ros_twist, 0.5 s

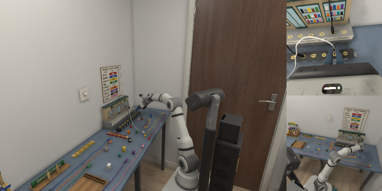R 709 -224 73, 70 19 -69, 26 -97 0, 10. Base. Camera -205 836 622, 59 -76 -27, -79 -61 -1

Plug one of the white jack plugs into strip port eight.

twist: {linear: {x: 0.003, y: 0.000, z: -0.049}, angular: {x: -0.01, y: 0.05, z: 0.00}}
gripper: {position: 0.000}
cmd_vel: {linear: {x: 0.000, y: 0.000}, angular: {z: 0.000}}
